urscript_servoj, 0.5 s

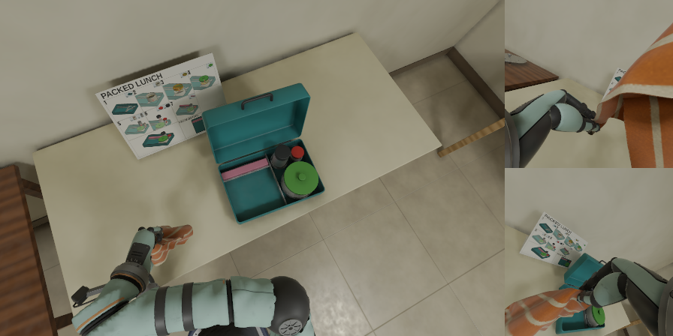R joints 142 43 -90 86 133 -134 150, 547 -76 1191, 16 -13 -98, 77 -60 21, 0, tips 12 31 105, 17 42 105, 3 39 105. L joints 45 13 -34 117 11 -91 143, 569 -11 947, 60 -71 -38, -76 -65 0, 0, tips 13 -35 106, 21 -41 105, 4 -39 106. Torso joints 173. Base. Camera 426 -231 1823, 27 -18 -95, -44 -90 5
servoj([2.4830, 0.7589, -1.5788, 1.5028, 2.3289, -2.3375, 2.6122]) # right
rq_move(255) # right
set_thumb([0.012, 0.031, 0.105]) # right
set_index([0.017, 0.042, 0.105]) # right
set_middle([0.003, 0.039, 0.105]) # right
servoj([0.7799, 0.2196, -0.5890, 2.0441, 0.1995, -1.5929, 2.4956]) # left
rq_move(255) # left
set_thumb([0.013, -0.035, 0.106]) # left
set_index([0.021, -0.041, 0.105]) # left
set_middle([0.004, -0.039, 0.106]) # left
set_torso([0.173])
set_base([0.000, 0.000, 0.0000])

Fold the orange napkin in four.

servoj([2.3926, 0.8671, -1.4946, 1.6456, 2.2190, -2.2330, 2.5770]) # right
set_thumb([0.014, 0.047, 0.100]) # right
set_index([0.016, 0.031, 0.101]) # right
set_middle([0.004, 0.034, 0.103]) # right
servoj([0.8149, 0.3039, -0.5285, 2.1148, 0.3876, -1.6491, 2.3500]) # left
rq_move(254) # left
set_thumb([0.014, -0.052, 0.100]) # left
set_index([0.017, -0.030, 0.100]) # left
set_middle([0.004, -0.034, 0.103]) # left
set_base([0.000, 0.000, 0.0002])
